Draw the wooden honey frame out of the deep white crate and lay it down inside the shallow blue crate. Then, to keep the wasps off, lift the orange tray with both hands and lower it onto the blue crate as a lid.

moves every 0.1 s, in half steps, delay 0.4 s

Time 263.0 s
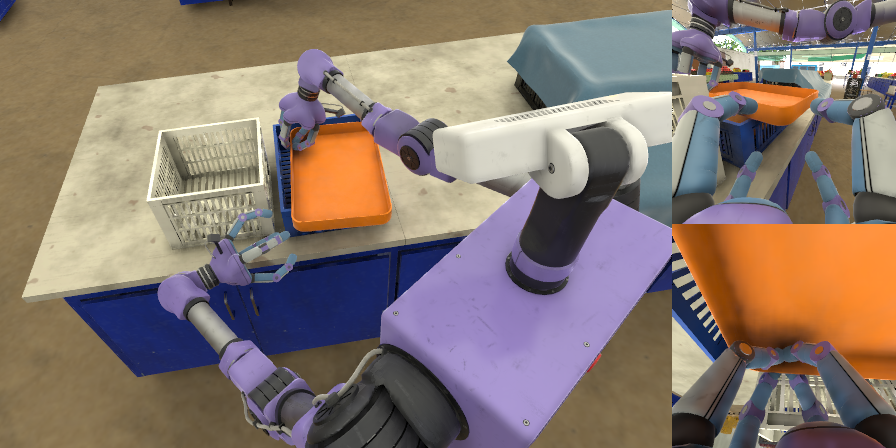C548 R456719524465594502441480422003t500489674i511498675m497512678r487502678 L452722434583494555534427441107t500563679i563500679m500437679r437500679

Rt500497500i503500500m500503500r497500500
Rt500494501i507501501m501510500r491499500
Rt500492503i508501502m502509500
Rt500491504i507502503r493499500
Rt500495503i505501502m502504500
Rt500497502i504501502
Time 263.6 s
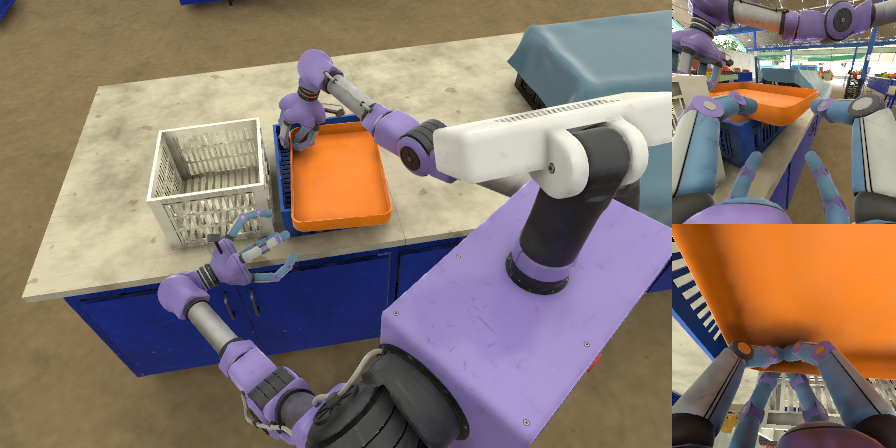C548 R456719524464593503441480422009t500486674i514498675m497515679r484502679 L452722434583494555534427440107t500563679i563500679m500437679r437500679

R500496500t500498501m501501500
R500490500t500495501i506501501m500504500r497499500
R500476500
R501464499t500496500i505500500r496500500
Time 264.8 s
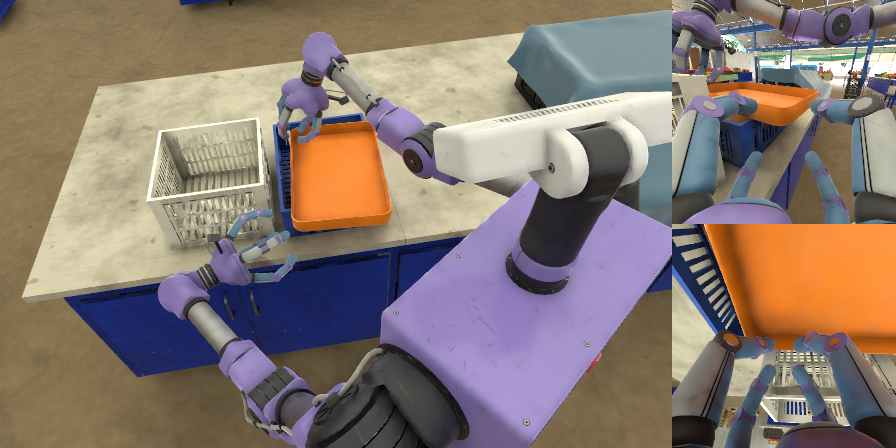C548 R462705522462593501438476425045t500468679i532500679m500532678r468500679 L452722434583494555534427440107t500563679i563500679m500437679r437500679

R596476469496496510500
R596482466496496507500
R593494463496494501500
R590508457496494496500
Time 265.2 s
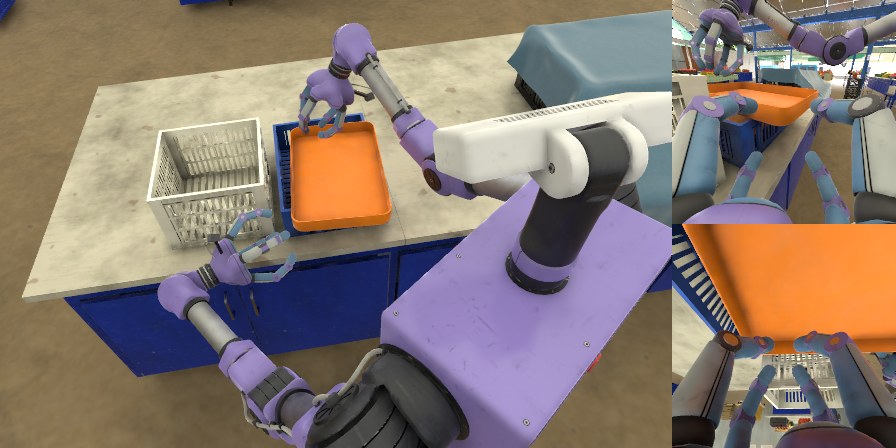C548 R480698518456590500438469428046t500467679i533500679m500533678r468500679 L452722434583494555534427441107t500563679i563500679m500437679r437500679

R586524450496496490500
R582534446497496486500
R571540446499496484500
R561540450500496483500
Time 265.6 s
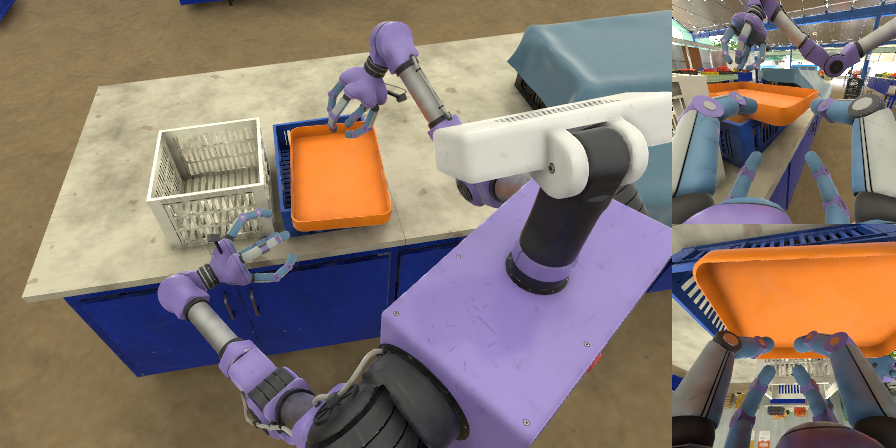C548 R500695510452588498441467426046t500467679i533500679m500533678r468500679 L452722434583494555534427441107t500563679i563500679m500437679r437500679

R545532460499496487500
R530520473499496490500
R516512487
hold
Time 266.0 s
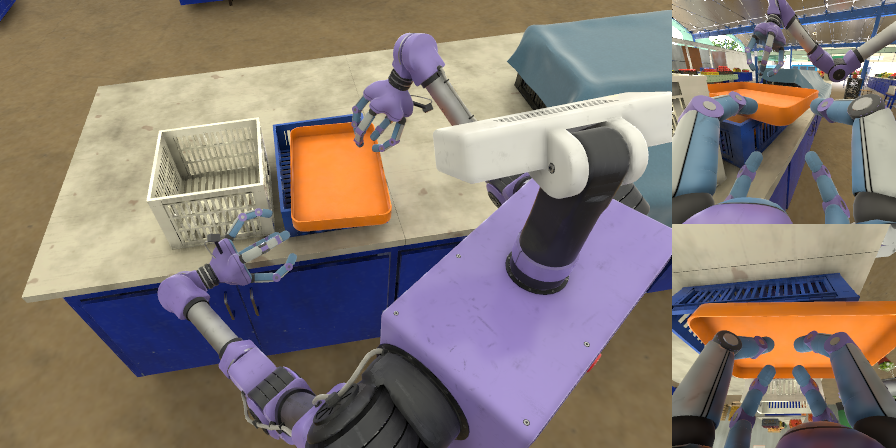C548 R516702499461592498440473425046t500467679i533500679m500533678r468500679 L452722434583494555534427441107t500563679i563500679m500437679r437500679

hold
R500500500
hold
R500506500
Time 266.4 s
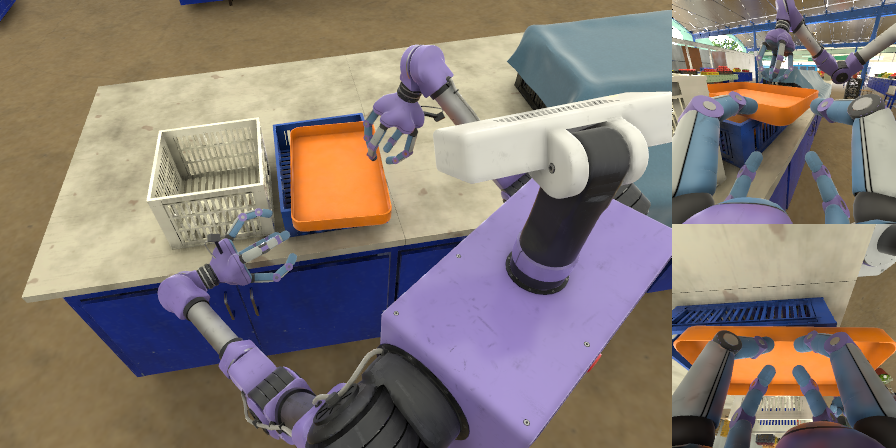C548 R522706494466594498439476424046t500467679i533500679m500533678r468500679 L452722434583494555534427441107t500563679i563500679m500437679r437500679

R500514500t500501500i499500500m500499500r501500500
R500526500500502500500t500503499i495500498m500496499r504500498
R501538499t500502500i498500500m500499500r501500500
R501542499t500504499i494500498m500495498r505500498
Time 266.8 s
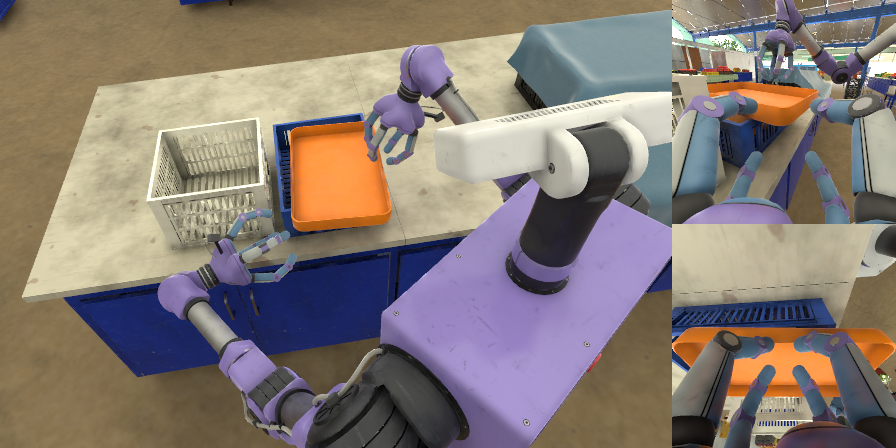C548 R522706494466594497440476424046t500467679i533500679m500533678r468500679 L452722434583494555534427441107t500563679i563500679m500437679r437500679

R500538500t500500501i501500501m500500501r499500501
R500530500r499500501
R500520500
hold
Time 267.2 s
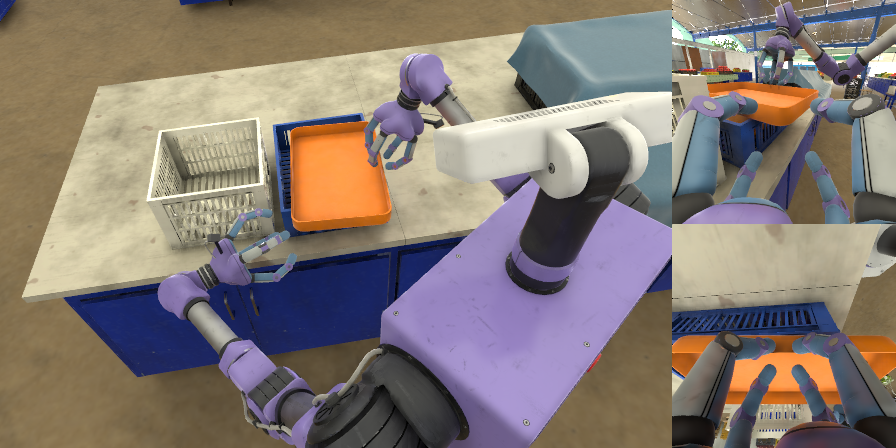C548 R522713494466594497439476424040t500470678i529500678m500530678r470500678 L452722434583494555534427441107t500563679i563500679m500437679r437500679

hold
R500500500
Rt500506500i495500500m500495500r504500500
hold
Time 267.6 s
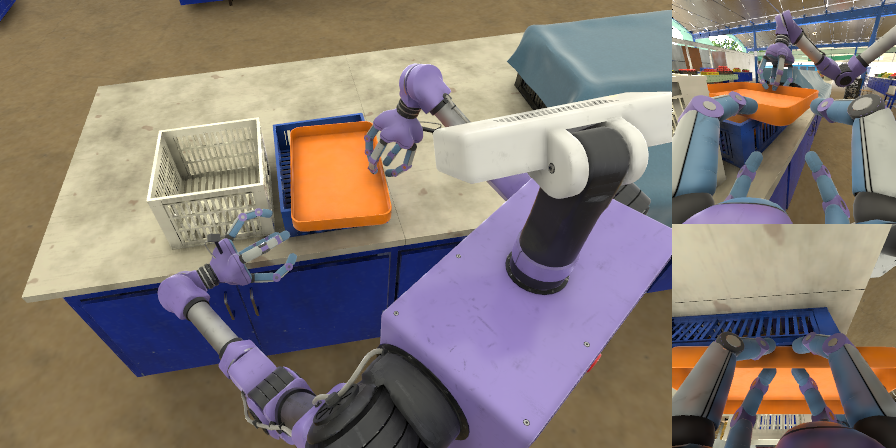C548 R522718494466594497439476424041t500470679i530500679m500530679r470500679 L452722434583494555534427441107t500563679i563500679m500437679r437500679

Rt500506500i495500500m500495500r505500500
Rt500506500i495500500m500495500r505500500
Rt500506500i495500500m500495500r505500500
Rt500506500i495500500m500494500r505500500
Rt500501500i494500500m500494500r505500500
